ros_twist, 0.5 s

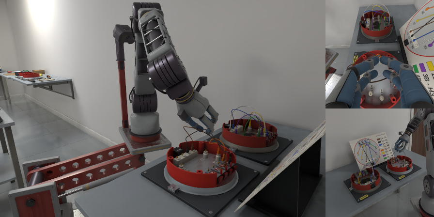R 379 -487 177, 63 26 -73, 37 -93 -1, 0, tips 18 -8 146, 18 8 147, -18 15 147, -18 -13 147. Base. Camera 23 -1037 414, 34 90 -27, 93 -36 -2

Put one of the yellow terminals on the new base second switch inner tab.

twist: {linear: {x: 0.056, y: 0.015, z: 0.076}, angular: {x: -0.07, y: 0.24, z: -0.02}}
gripper: {position: 0.000}
thumb: {thumb_x: 0.000, thumb_y: 0.016, thumb_z: 0.000}
index: {index_x: 0.000, index_y: -0.016, index_z: 0.000}
middle: {middle_x: 0.000, middle_y: -0.017, middle_z: 0.000}
ring: {ring_x: 0.000, ring_y: 0.024, ring_z: -0.002}
cmd_vel: {linear: {x: 0.000, y: 0.000}, angular: {z: 0.000}}
